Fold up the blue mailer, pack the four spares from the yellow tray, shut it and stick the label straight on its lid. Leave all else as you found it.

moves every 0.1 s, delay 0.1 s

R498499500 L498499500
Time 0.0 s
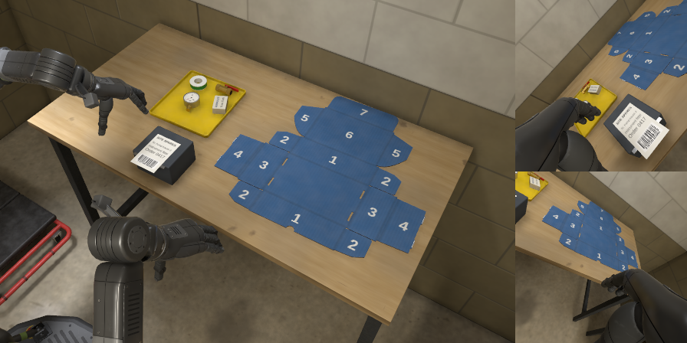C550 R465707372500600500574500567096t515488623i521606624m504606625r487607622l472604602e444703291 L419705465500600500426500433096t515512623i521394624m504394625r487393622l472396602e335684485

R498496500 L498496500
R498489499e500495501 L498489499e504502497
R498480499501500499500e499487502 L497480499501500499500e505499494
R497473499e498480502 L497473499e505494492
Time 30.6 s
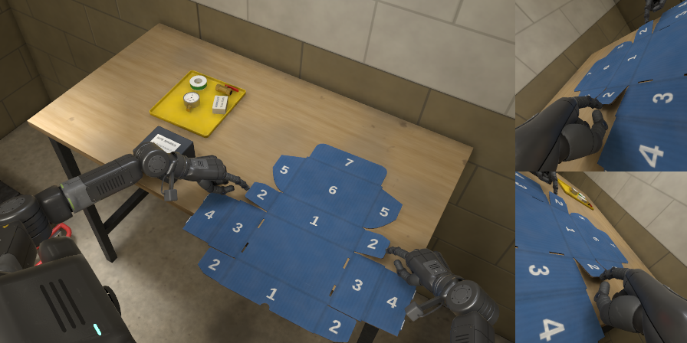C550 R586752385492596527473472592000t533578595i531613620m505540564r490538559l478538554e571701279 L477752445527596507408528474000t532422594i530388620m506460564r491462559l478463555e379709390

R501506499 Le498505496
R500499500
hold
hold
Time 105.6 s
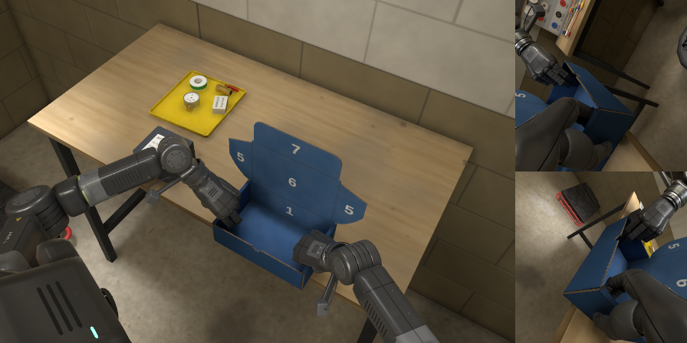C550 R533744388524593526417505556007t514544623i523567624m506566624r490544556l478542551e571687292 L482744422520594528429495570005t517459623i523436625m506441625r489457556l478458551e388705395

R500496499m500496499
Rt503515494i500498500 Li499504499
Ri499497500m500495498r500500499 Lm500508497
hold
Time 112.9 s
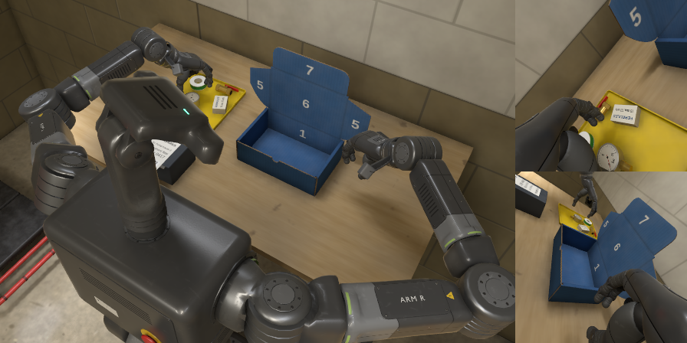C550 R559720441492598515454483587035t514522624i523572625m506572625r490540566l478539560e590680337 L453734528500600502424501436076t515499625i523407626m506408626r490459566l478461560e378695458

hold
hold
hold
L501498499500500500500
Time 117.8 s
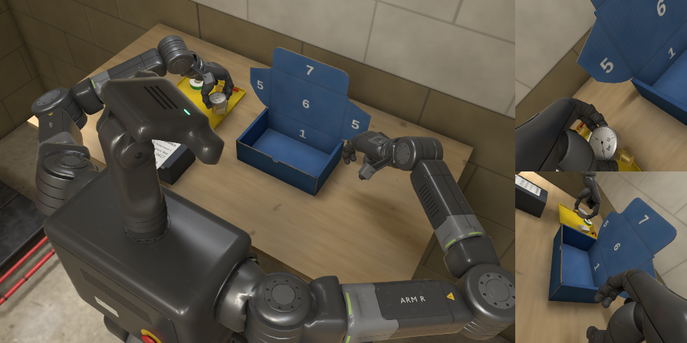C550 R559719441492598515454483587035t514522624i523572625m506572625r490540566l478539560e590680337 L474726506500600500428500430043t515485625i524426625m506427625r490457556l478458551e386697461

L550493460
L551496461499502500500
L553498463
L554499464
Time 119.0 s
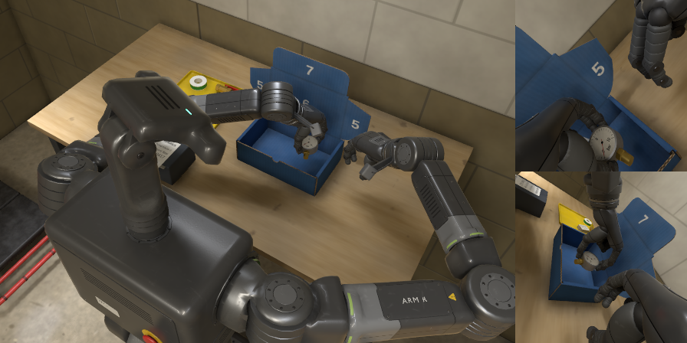C550 R560720440492598515454483587035t514522624i523572625m506572625r490540566l478539560e590680337 L534727465500600500426500432043t515485625i524426625m506427625r490457556l478458551e440701460

L499543499
L498539500
L498529500
L499519500
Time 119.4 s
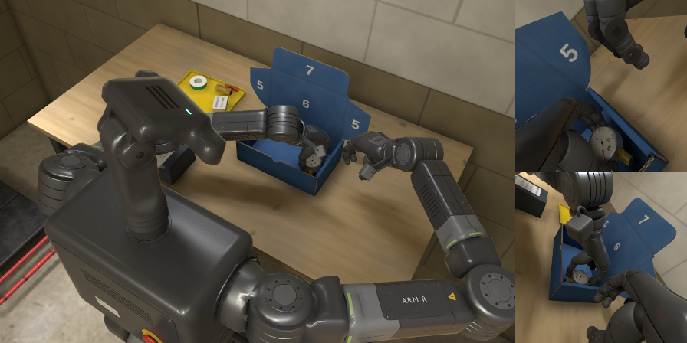C550 R559719440492598515454483587035t514522624i523572625m506572625r490540566l478539560e590680337 L536743464500600500426500432043t515485625i524426625m506427625r490457556l478458551e440708457

L499508499
hold
hold
hold
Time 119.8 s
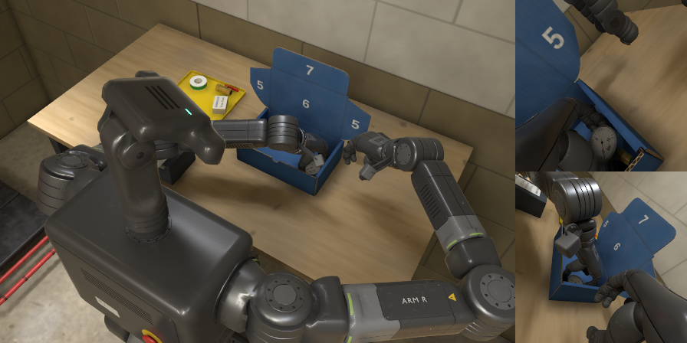C550 R560719440492598515454483587035t514522624i523572625m506572625r490540566l478539560e590680337 L536748464500600500426500432043t515485625i524426625m506427625r490457556l478458551e439711456

hold
hold
L498498501
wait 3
L498499500t501489498i499505499m500506498
Lt500496500i500502500m500502500
Lt500501500i500499500m500499500
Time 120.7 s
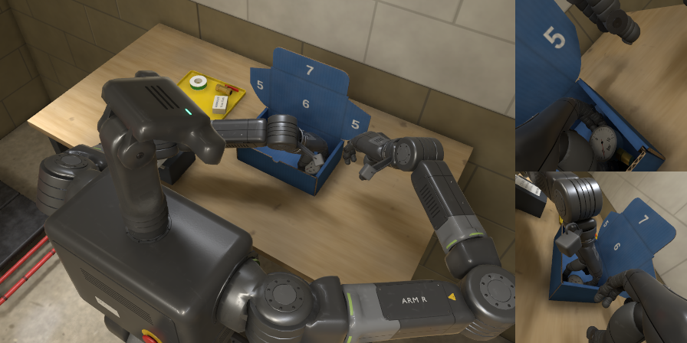C550 R559719440492598515454483587035t514522624i523572625m506572625r490540566l478539560e590680337 L536748464500600500426500432043t515485624i524426625m506427625r490457556l478458551e439711456

L499499499t500501500i500498500m500498500
Lt500501500i500498500m500498500
Lt500502500i500498500m500498500
Lt500505500i500494500m500493500r500501501l500501501
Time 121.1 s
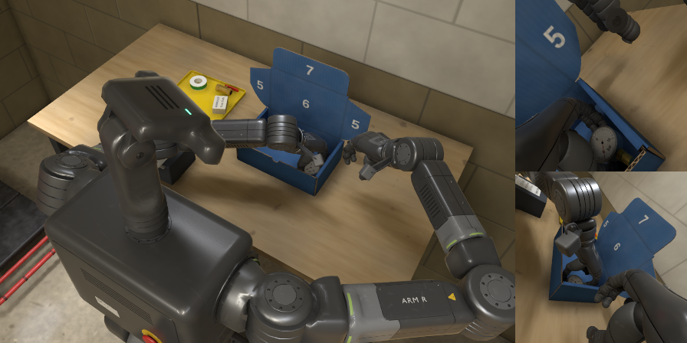C550 R559719440492598515454483587035t514522624i523572625m506572625r490540566l478539560e590680337 L536748464500600500426500432048t515487625i524424626m506425626r490457556l478458551e439711456

Lt500510500i500488500m500487500r500503503
Lt500511500i500486500m500485500r500502506l500502505
Lt500507500l501501504
Ll501502504
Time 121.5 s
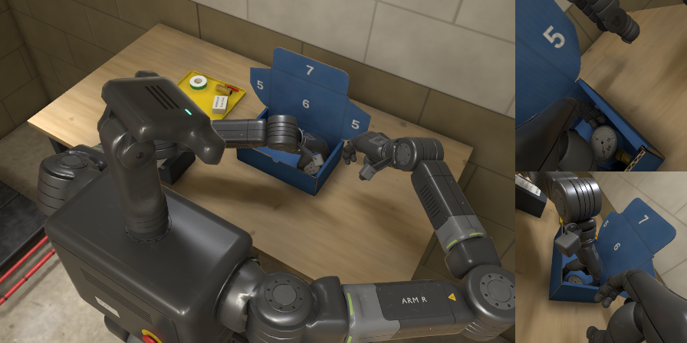C550 R559719440492598515454483587035t514522624i523572625m506572625r490540566l478539560e590680337 L536748464500600500426500432071t515497625i524411626m506411626r490460560l478460554e439711456

Lr500500502l501500504
L499497500r500500502l500500504
L499489500t500499500r500500502e501492504
L498477500r500500502
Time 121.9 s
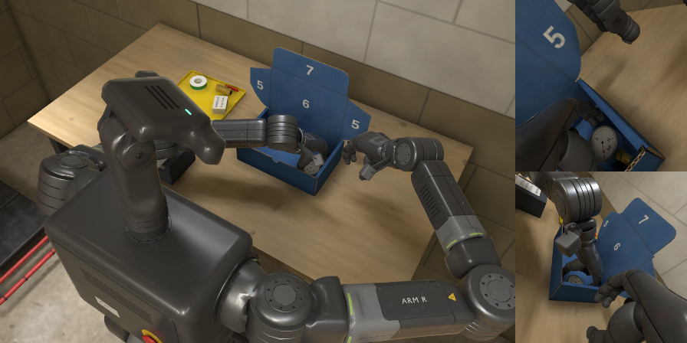C550 R559719440492598515454483587035t514522624i523572625m506572625r490540566l478539560e590680337 L536748464500600500426500432075t515499625i524408626m506408626r490460563l479461559e439711456

L496461501r500500502
L493451503
L485450508r500500501
L475459515
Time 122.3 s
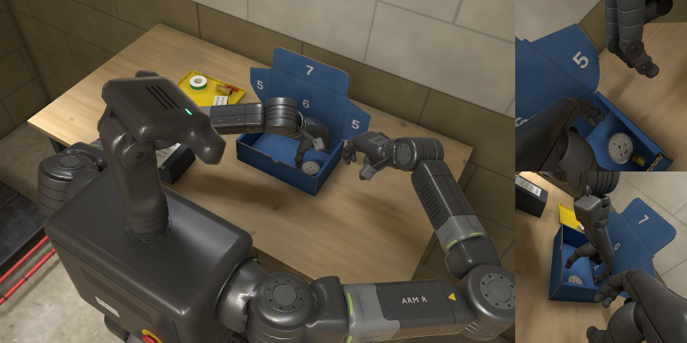C550 R559719440492598515454483587035t514522624i523572625m506572625r490540566l478539560e590680337 L534733465500600500426500432075t515498625i524408626m506408626r490460566l478461560e440705459

L461475524
L451488531e454494513
L445497534e446498510
L445498535e445496507
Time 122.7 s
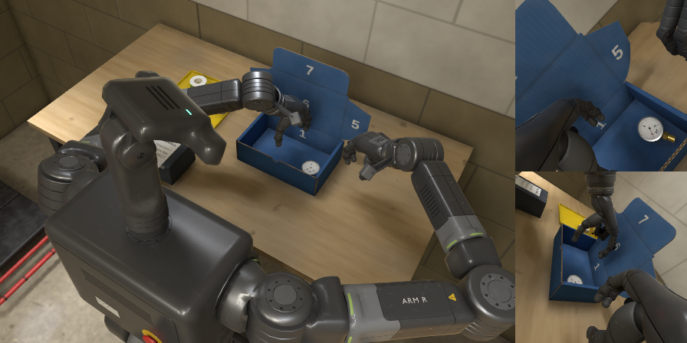C550 R559720440492598515454483587035t514522624i523572625m506572625r490540566l478539560e590680337 L519724475500600500426500432075t515498625i524408626m506408626r490460566l478461560e428700464

L445498534500501500500
L445498534
L445498535
L448499537
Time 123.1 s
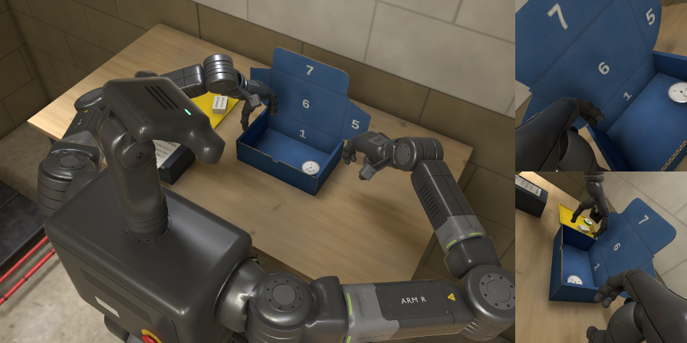C550 R559719440492598515454483587035t514522624i523572625m506572625r490540566l478539560e590680337 L498724488500600500426500433075t515498625i524408626m506408626r490460566l478461560e406699465

L452501540
L455502544
L459504547
L462506550
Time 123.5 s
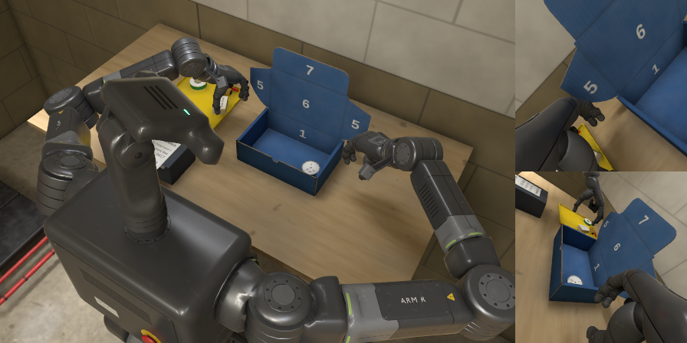C550 R559719440492598515454483587035t514522624i523572625m506572625r490540566l478539560e590680337 L479725504500600500426500433075t515498625i524408626m506408626r490460566l478461560e391697463

L467508552
L469509555500501500500e502495502
L471509555
L471508556
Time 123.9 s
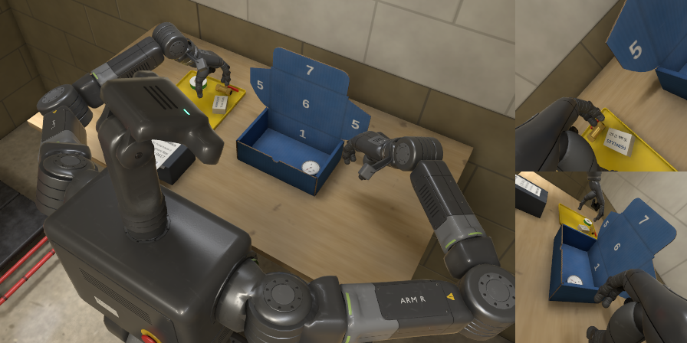C550 R559719441492598515454483587035t514522624i523572625m506572625r490540566l478539560e590680337 L466728525500600499425499434075t515498625i524408626m506408626r490460566l478461560e387695462

L471509555
L472510553
R500499499 L478516541
L485520528
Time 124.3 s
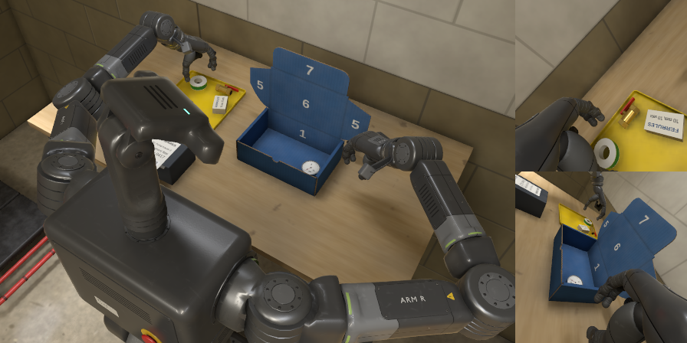C550 R559719441492599515454483587035t514522624i523572625m506572625r490540566l478539560e590680337 L455733547500600499425500434075t515498625i524408626m506408626r490460566l478461560e396693465

L493514513
L498504504
L500499499
hold
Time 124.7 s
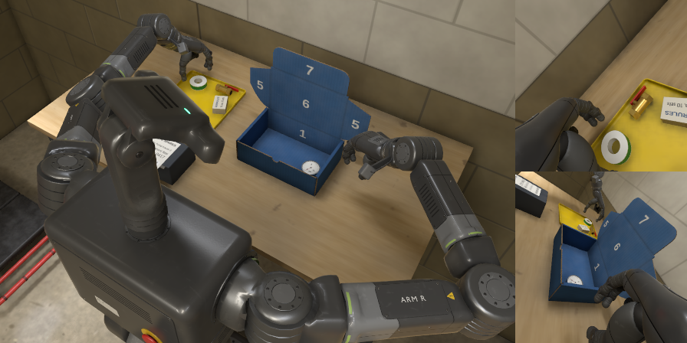C550 R559719441492598515454483587035t514522624i523572625m506572625r490540566l478539560e590680337 L452738552500600499425500434075t515498625i524408626m506408626r490460566l478461560e403692467

hold
L500505499501505500500t500496500i500504500m500505500
L500510499501509500500
L500515499500510500500t500496500i500504500m500505500
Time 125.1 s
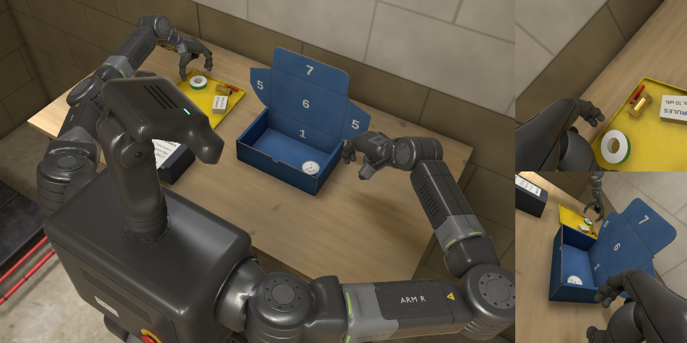C550 R559719441492598515454483587035t514522624i523572625m506572625r490540566l478539560e590680337 L452739552500600500422500437071t515496625i524410626m506411626r490460566l478461560e404692467

L500515499500509500500t500496500i500504500m500505500
L500517498t500496500i500504500m500505500
L500517499t500496500i500504500m500505500
L500512499t500496500i500504500m500505500
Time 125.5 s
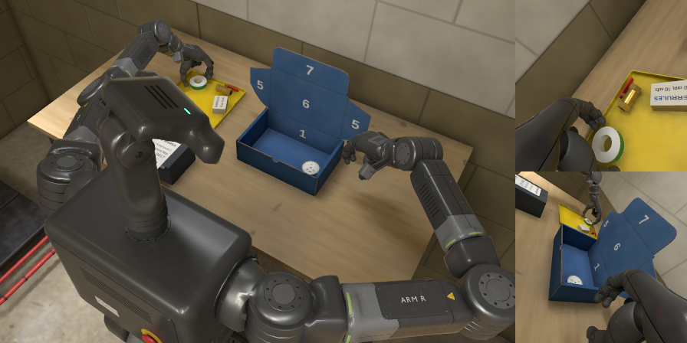C550 R559720441492598515454483587035t514522624i523572625m506572625r490540566l478539560e590680337 L452746552500600500417500445060t515491625i524415626m506417626r490460566l478461560e410693467

Lt500496500i500504500m500500499
L501499499t500496500i500505500m500498500
Lt500496500i500505500
L501498500t500496500i500505500m500499500
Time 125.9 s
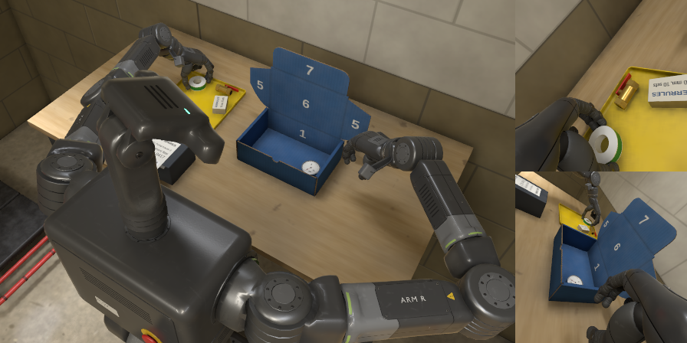C550 R559719441492598515454483587035t514522624i523572625m506572625r490540566l478539560e590680337 L452748553500600500417500445053t515487625i524420626m506418625r490460566l478461560e412693467

Lt500496500i500505500
Li500502500m500502500
Lt501491499i499504499m500504499r500499498l501500498
Lt501487498i499506499m500506499r500500497
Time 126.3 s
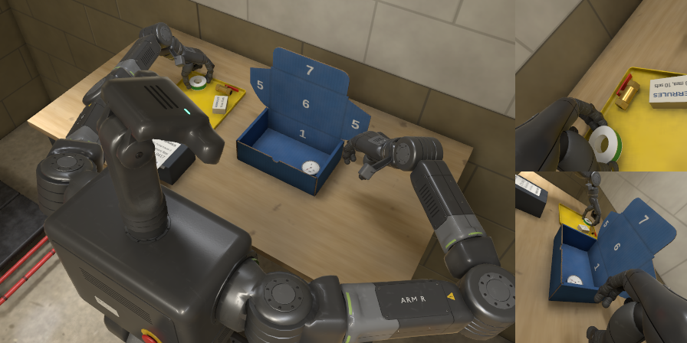C550 R559719441492598515454483587035t514522624i523572625m506572625r490540566l478539560e590680337 L453748553500600500417500445050t515486625i524422626m506418625r490460566l478461560e413693467

Ll501500497
Lt501487498i499509499m500506499r500500497
Lr500500497l501500498
Lr500500497l500500498
Lr500500497l500500498
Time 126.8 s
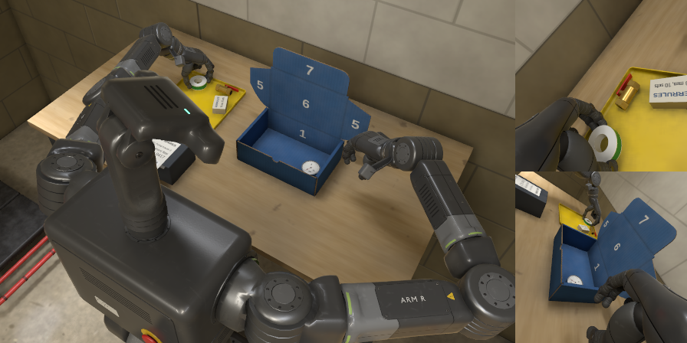C550 R559719441492598515454483587035t514522624i523572625m506572625r490540566l478539560e590680337 L453748553500600500417500445047t515484624i524422625m506420625r490460562l479461556e413693467

hold
L500498497r500499497l500499498
hold
L500499497
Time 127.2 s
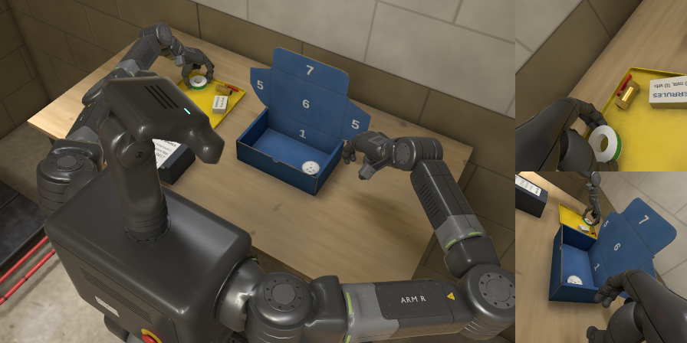C550 R559719441492598515454483587035t514522624i523572625m506572625r490540566l478539560e590680337 L453748553500600500417500445047t515484624i524422626m506421625r490459558l479460553e412693467

Lr499499499l500499498
hold
L500498499
L500493499r500499499l500499499
L500484499
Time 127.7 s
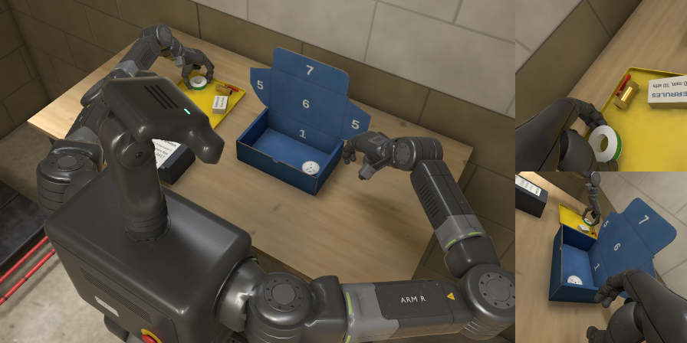C550 R559719441492598515454483587035t514522624i523572625m506572625r490540566l478539560e590680337 L453748553500600500417500445047t515484624i524422626m506421625r490458557l478459551e412694467

L501473496500501500500
L504464490
L510465479500502500500e471499497
L518473465500504500500e466505494
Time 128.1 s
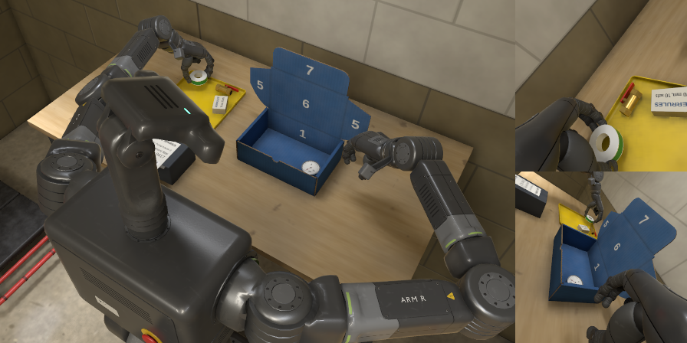C550 R559719441492598515454483587035t514522624i523572625m506572625r490540566l478539560e590680337 L454740551500600500416500445047t515484624i524422626m506422624r490458556l478458551e408692467

L524482453499506500500e467507492
L528486446499507500500
L530486443500507500500
L531486442500507500500
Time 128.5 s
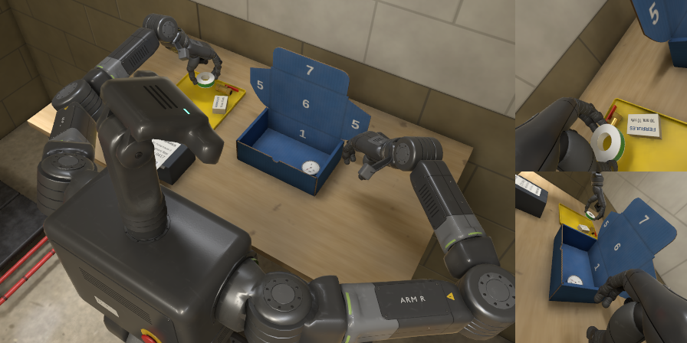C550 R559719441492599515454483587035t514522624i523572625m506572625r490540566l478539560e590680337 L462732536500600500413500451046t515484624i524422626m506423624r490458556l478458551e394694464

L532486443499507499500
L533487445499507499500
L537489447499507500500
L540490452500506500500
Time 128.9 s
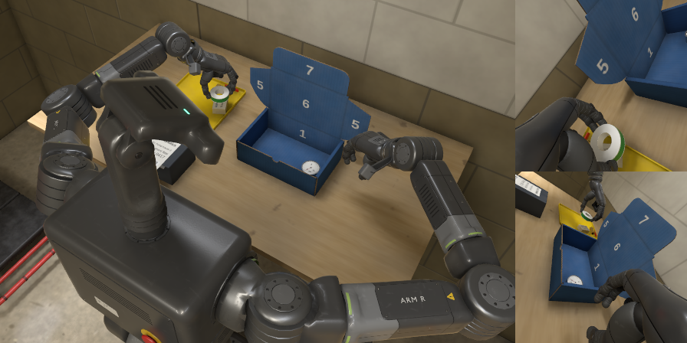C550 R559719441492598515454483587035t514522624i523572625m506572625r490540566l478539560e590680337 L474727514500600500409500459046t515484624i524422626m506423624r490458556l478458551e390696462

L544492456500506500500
L548495459500506499500
L551498463499506500500e537503506
L554499465499505500500e544501506
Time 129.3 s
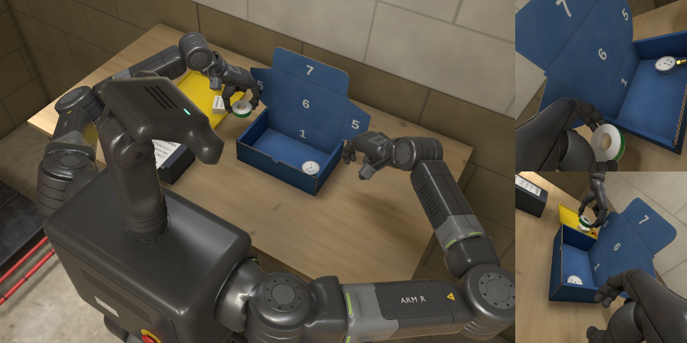C550 R559719441492598515454483587035t514522624i523572625m506572625r490540566l478539560e590680337 L491724496500600500406500467046t515484624i524422626m506423624r490458556l478458551e398698464

L556499467500505500500i499510498m500502500r500499500
L557500467500505499500
L553502470500505499500
L544509474500504499500
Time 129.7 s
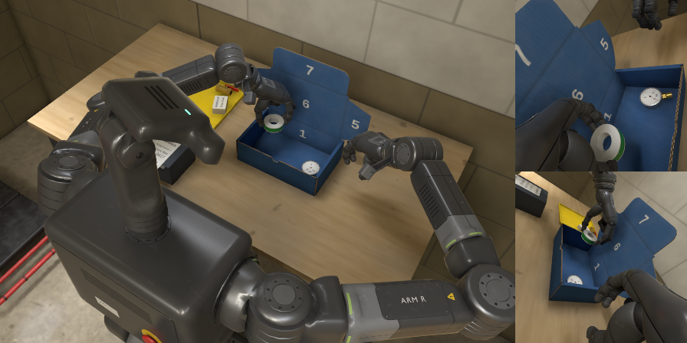C550 R559720441492598515454483587035t514522624i523572625m506572625r490540566l478539560e590680337 L513724483500600500404500473046t515484624i524422625m506423625r490457556l478458551e416699466

L532519481500503500500
L516533490
L505541496
L498543500
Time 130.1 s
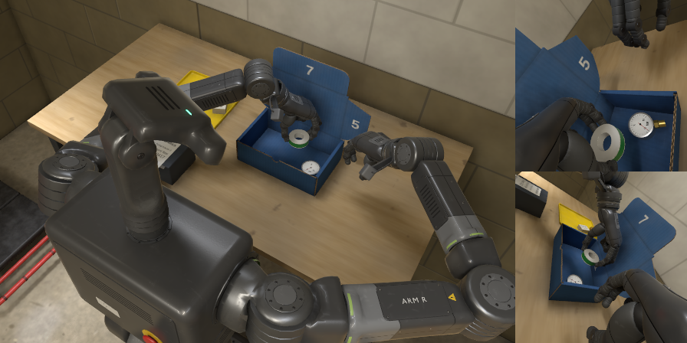C550 R560719440492598515454483587035t514522624i523572625m506572625r490540566l478539560e590680337 L527732475499600499402499478046t515484624i524422625m506423625r490457556l478458551e428702463

L498536500
L499526499
L499515499
hold
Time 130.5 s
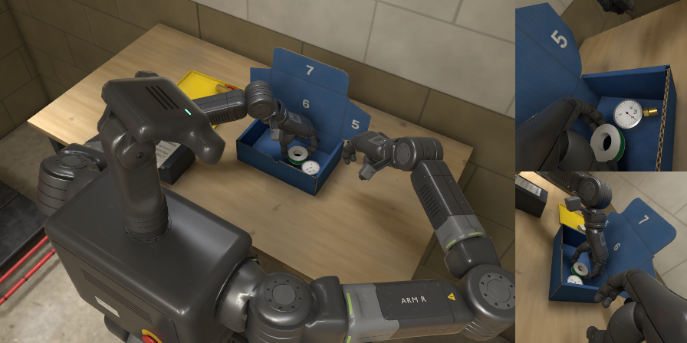C550 R559719441492598515454483587035t514522624i523572625m506572625r490540566l478539560e590680337 L527746475500600499403499478046t515484624i524422625m506423625r490457556l478458551e427709460

L498501500
hold
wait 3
L499499501t503487498i499510499
hold
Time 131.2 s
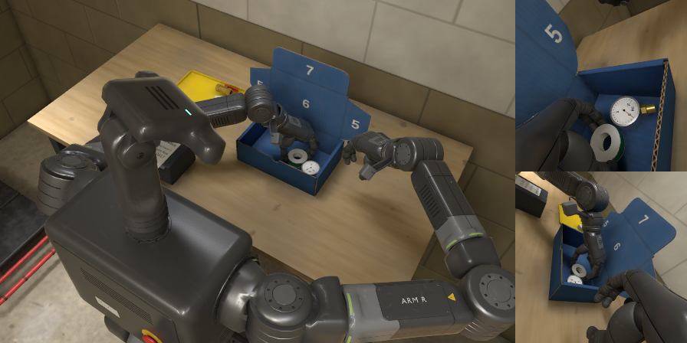C550 R559720440492598515454483587035t514522624i523572625m506572625r490540566l478539560e590680337 L527748475500600499403500478046t515484624i524422625m506423625r490457556l478458551e427710460

hold
hold
Lt500493499i499506499m500502500
Lt500499500i500501500m500501500
Lt500501500i500499500m500499500
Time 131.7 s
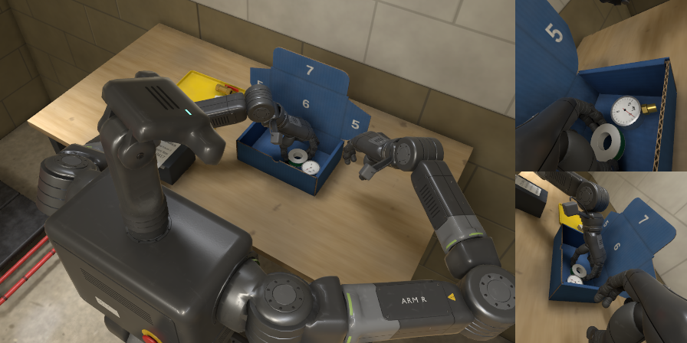C550 R559720440492598515454483587035t514522624i523572625m506572625r490540566l478539560e590680337 L527748476500600499403500478046t516484624i524422625m506422625r490457556l478458551e427710460

Lt500501500i500498500m500498500
Lt500502500i500498500m500497500
Lt500502500i500497500m500497500
Lt500507500i500493500m500493500r500501502l500501502
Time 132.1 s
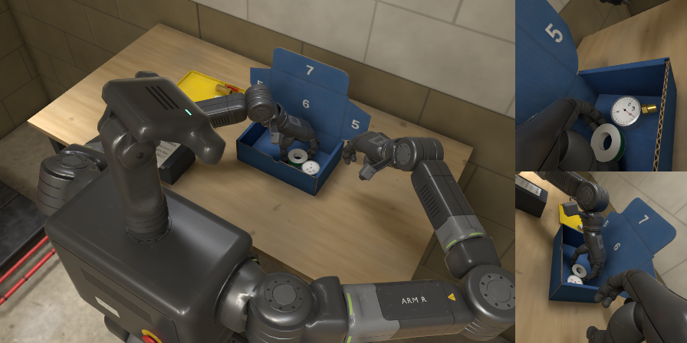C550 R559719440492598515454483587035t514522624i523572625m506572625r490540566l478539560e590680337 L527748476500600499403500478050t516486624i524419625m506421625r490457556l478458551e427710460

Lt500512500i500489500m500488500r500503504l500501503
Lt499515500i500487500m500486500r500502506l501502506
Lr500501504l501501503
Lm500495500
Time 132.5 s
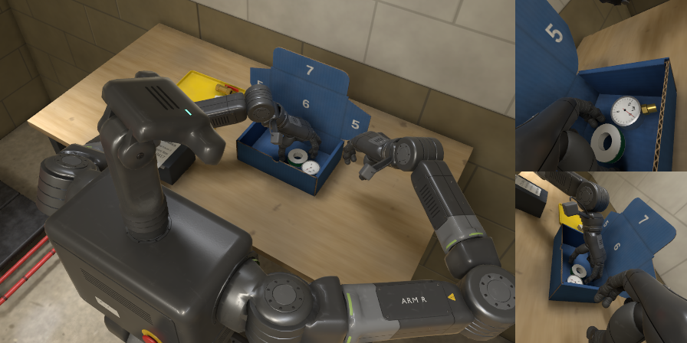C550 R559719440492598515454483587035t514522624i523572625m506572625r490540566l478539560e590680337 L527748476500600499403500478073t515497625i524408626m506409625r490459560l478459554e427710460

Lr500500502l500500502
L499494500r500499503
L498484500r500500502e500491504
L498469499r500500502l500500502e500484507
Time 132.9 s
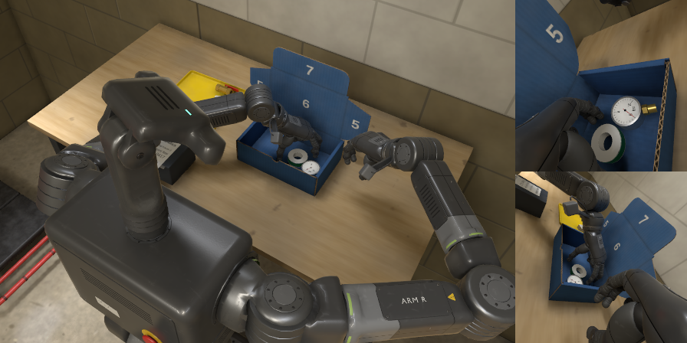C550 R559720440492598515454483587035t514522624i523572625m506572625r490540566l478539560e590680337 L527747476500600499403500478084t515503624i524404626m506404625r490459564l478460557e427710460

L496454498
L491447499500498500500
L478453506501495500500r500501501l501501501
L464467514500490500500
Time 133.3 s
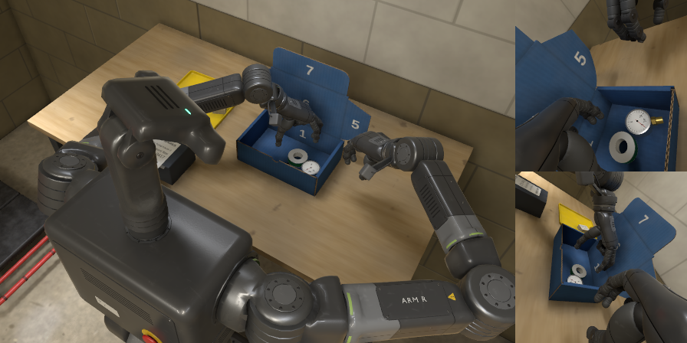C550 R560720440492598515454483587035t514522624i523572625m506572625r490540566l478539560e590680337 L525730476500600500403500476084t515503624i524404626m506404625r490459565l478460559e427703463

L450482523500486500500
L443492528500483500500
L439497530500481500500
L439498531499481500500
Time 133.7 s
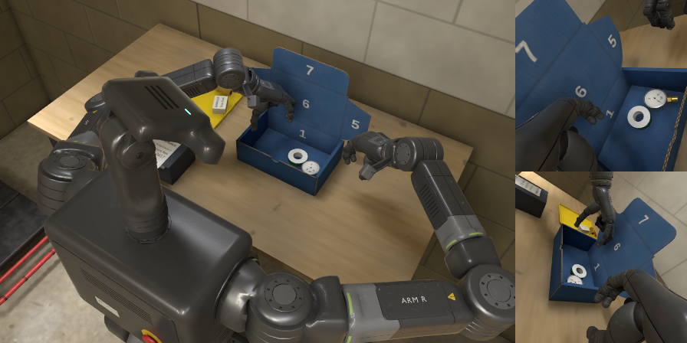C550 R559719441492598515454483587035t514522624i523572625m506572625r490540566l478539560e590680337 L506724485500600500409500458084t515503624i524404626m506404625r490460566l479461560e412700465

L442498532500480500500e453492495
L448500533500479501500
L454503536500477501500
L462506538499475500500
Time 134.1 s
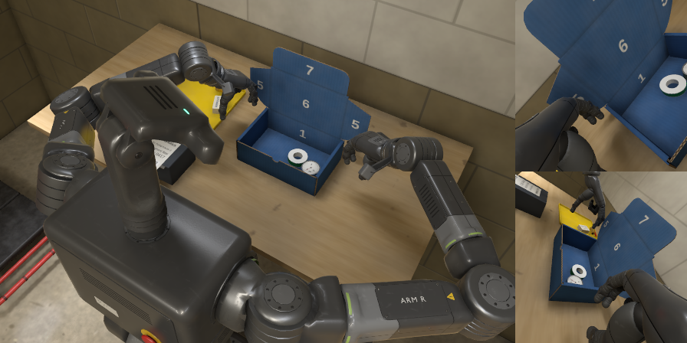C550 R559719440492598515454483587035t514522624i523572625m506572625r490540566l478539560e590680337 L484724498500600500425500434084t515503624i524404626m506404625r490460566l479461560e394697463

L471510542500472500500
L479513545500469500500
L485517546500467501500
L490520544501469501500
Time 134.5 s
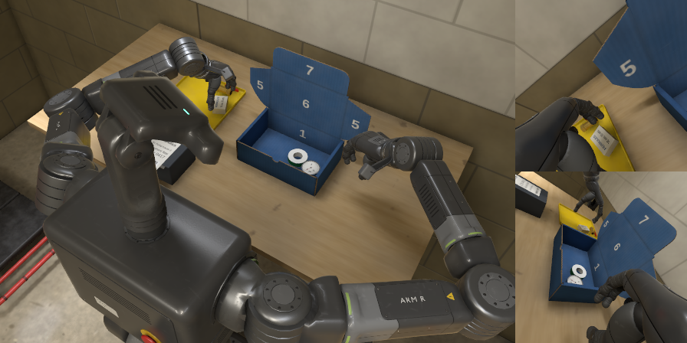C550 R559719441492598515454483587035t514522624i523572625m506572625r490540566l478539560e590680337 L473728515501600499456499410084t515503624i524404626m506404625r490460566l479461560e390698462

L494523534501476501500
L497523521501484500500
L498514509501492500500
hold
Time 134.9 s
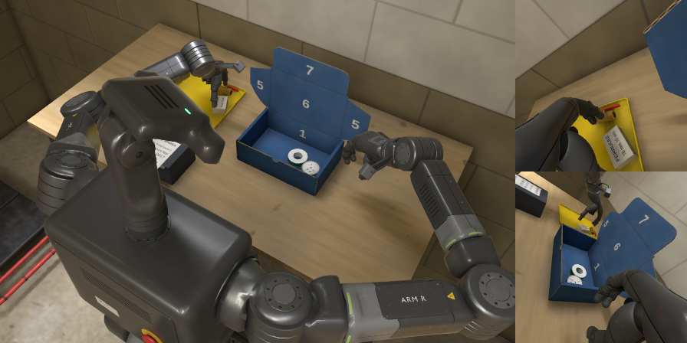C550 R559720441492598515454483587035t514522624i523572625m506572625r490540566l478539560e590680337 L471737527500600499484499401084t515503624i524404626m506404625r490460566l479461560e398701463

hold
hold
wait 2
L501499499
hold
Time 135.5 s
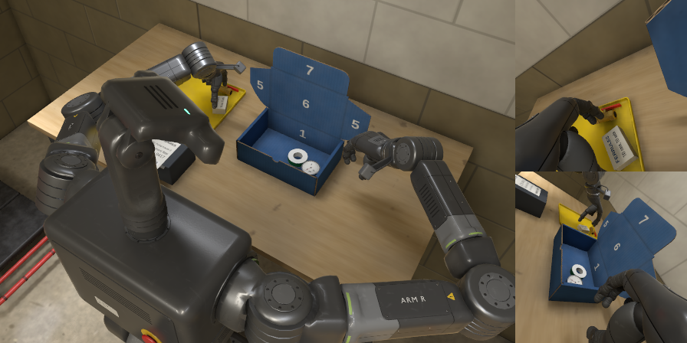C550 R559719441492598515454483587035t514522624i523572625m506572625r490540566l478539560e590680337 L471738527500600500485500401084t515503624i524404626m506404625r490460566l479461560e399701463

hold
L500499499
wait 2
L500506499t500498500i500501500m500502500
L501514499t500495500i500504500m500505500
